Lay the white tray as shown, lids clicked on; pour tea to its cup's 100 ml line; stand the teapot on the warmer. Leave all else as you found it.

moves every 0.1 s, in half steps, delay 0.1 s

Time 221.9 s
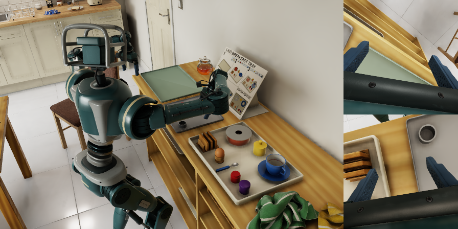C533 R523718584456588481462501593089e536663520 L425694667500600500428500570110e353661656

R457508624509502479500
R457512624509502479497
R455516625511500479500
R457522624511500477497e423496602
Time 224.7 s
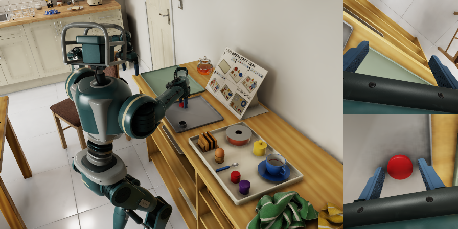C533 R502743645500600500463500593062e496674571 L425694667500600500428500570110e353659656

R500500500500500500460
R500500500500500500460
R500500500500500500460
R500500500500500500460
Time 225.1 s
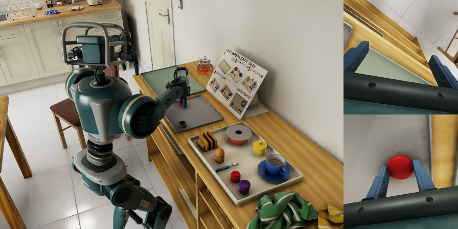C533 R502743645500600500463500593043e496674571 L425694667500600500428500570110e353659656

R500500500500500500490
R500500500500500500490
R500500500500500500490
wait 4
R500486500
R501470496
R512452474500498500500
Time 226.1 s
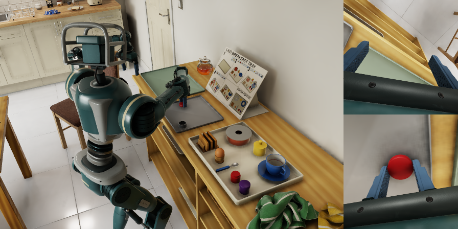C533 R502742645500600500463500593043e497673571 L425694667500600500428500570110e353659656

R525438446500496500500
R533432428500496502500
R534430423499496502500
R534432421498496500500
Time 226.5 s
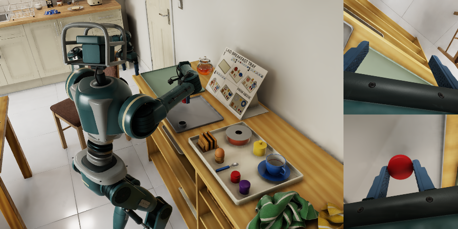C533 R507728633500600501460500592043e511663561 L425694667500600500428500570110e353659656

R535436419498494500500
R538440416
R540440415498496500500
R540444413498494500500e537464412
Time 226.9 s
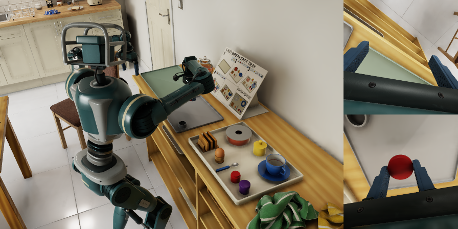C533 R514716619500600500457500590043e524653545 L425694667500600500428500570110e353660656

R539450412500494500500e533470411
R536460421498496500500e525480421
R529470437498496500500e517488438
R516484465
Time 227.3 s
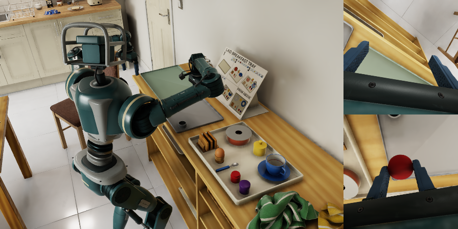C533 R523705599500600500454500589043e531647527 L425694667500600500428500570110e353659656

R505496488
hold
hold
hold
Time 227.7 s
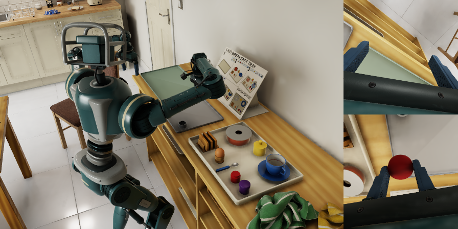C533 R524704596500600500453500588043e533647522 L425694667500600500428500570110e353659656

B500498494
R500500500 B499493482
B499487469
B498482456
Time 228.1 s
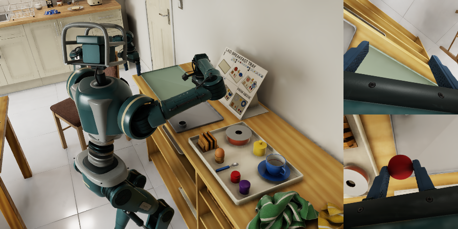C533 R527704591500600499456501590043e533647519 L430694665500600500431500572110e356659656

B497477445
B496474436
B496471430
B496470425
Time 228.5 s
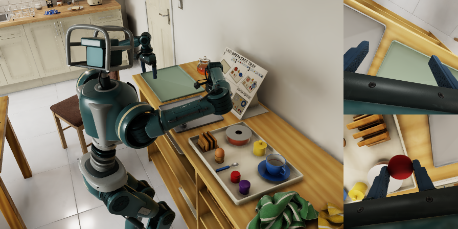C533 R539704567500600500469500595043e535647493 L454694654500600500442500581110e381659656

B495469423
B495469424
B495471428
B496473434
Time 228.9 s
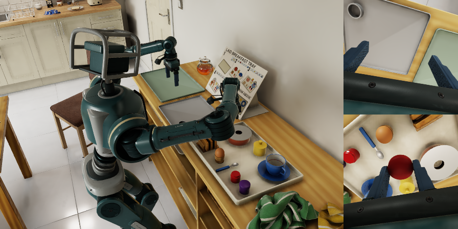C533 R552704521500600500494500600043e530647455 L491694627500600500464500593110e417659648

B497477442
B498481452
B498486464
B499491478
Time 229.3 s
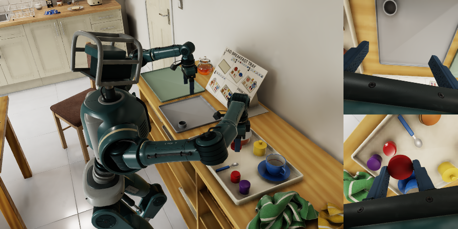C533 R554704493500600500509500600043e520647427 L509694606500600500478500598110e443659637

B500496491
hold
hold
hold
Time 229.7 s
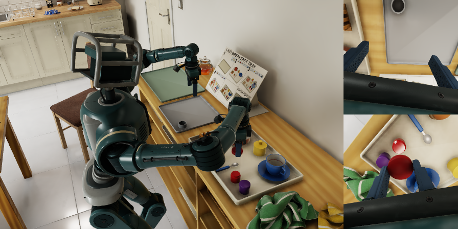C533 R553704486500600500513500599043e517647420 L514694601500600500482500598110e449659634

hold
hold
hold
R500524500
R500550498
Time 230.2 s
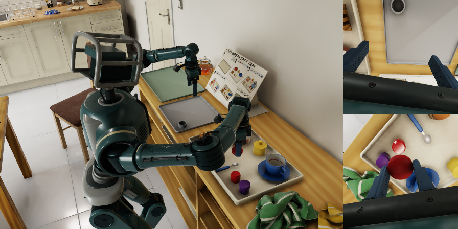C533 R553704486500600500513500599043e517647421 L514694601500600500482500598110e449659634

R501572496
R501580496
R499586496
R499582496
